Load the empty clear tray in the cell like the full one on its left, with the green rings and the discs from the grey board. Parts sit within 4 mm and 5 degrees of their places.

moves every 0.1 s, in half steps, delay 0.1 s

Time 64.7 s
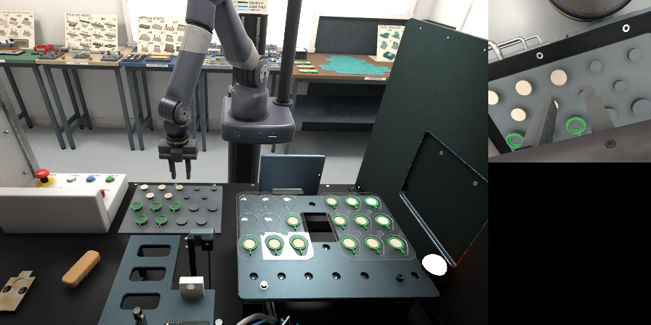C534 R454647441500600500600500502035e475511470

R492524507
R498508502
hold
hold
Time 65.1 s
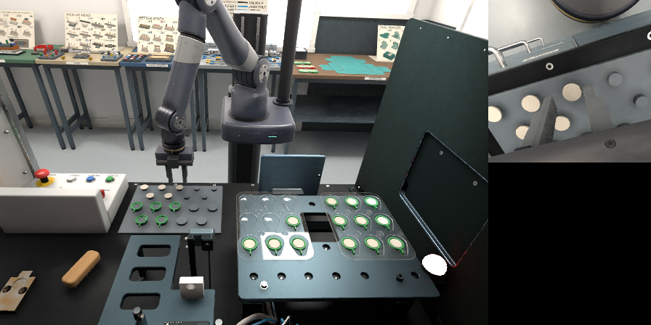C534 R451653443500600500600500502035e471516467

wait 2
R502510500
R504522500
R504522500498498500500
R502514500
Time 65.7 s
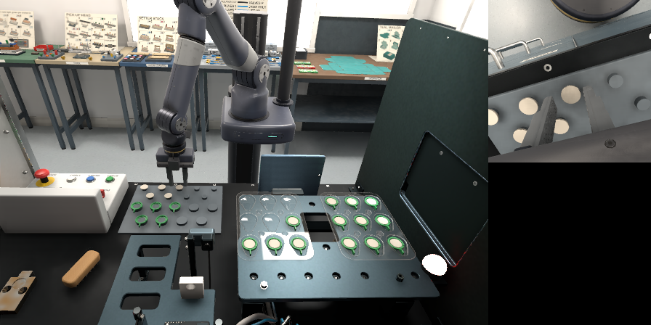C534 R452656443500600500600500502035e470518465

R500508502500500500500
hold
hold
R500498500500500500487
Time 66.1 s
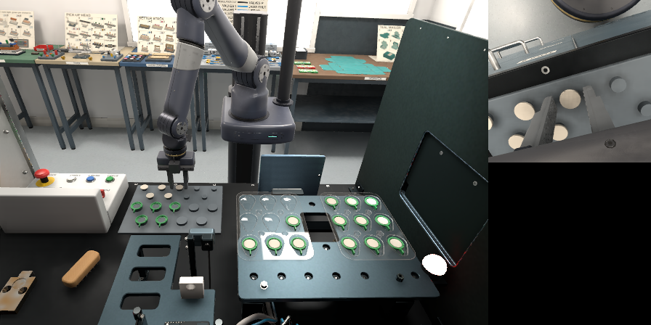C534 R452658443500600500600500502035e469519465

hold
hold
hold
hold
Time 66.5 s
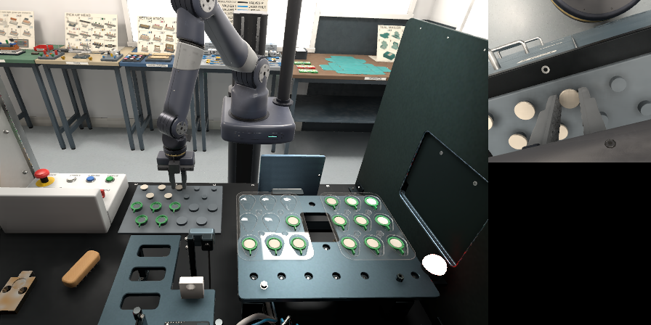C534 R452658443500600500600500502024e469519465

hold
R502486494
R501476482
R503474458
R504480434
R503488422
